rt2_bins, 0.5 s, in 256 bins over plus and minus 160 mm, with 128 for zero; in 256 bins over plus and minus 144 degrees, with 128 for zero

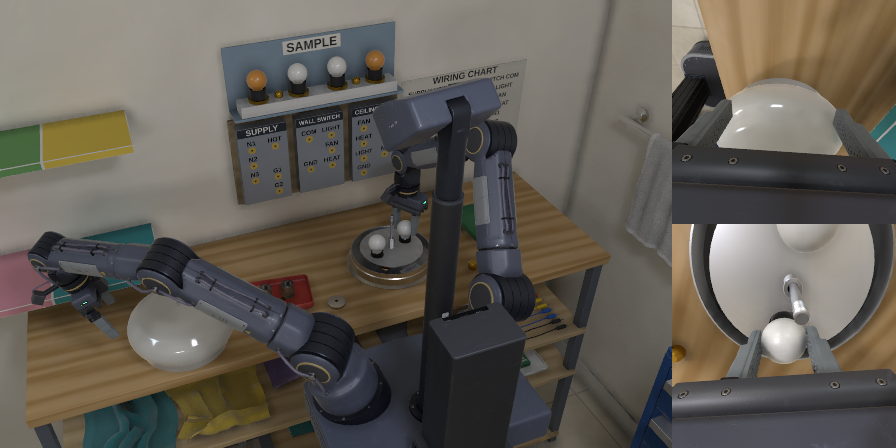R 533 -196 951, 0 0 -100, 84 54 0, 46. L 417 604 993, 0 -35 -94, 100 0 0, 110. Base. Camera -819 460 2042, 77 -26 -58, -34 -94 -3

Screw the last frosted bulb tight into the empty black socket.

0 128 128 128 128 128 110 126 128 128 128 128 128 128 1 128 128 128
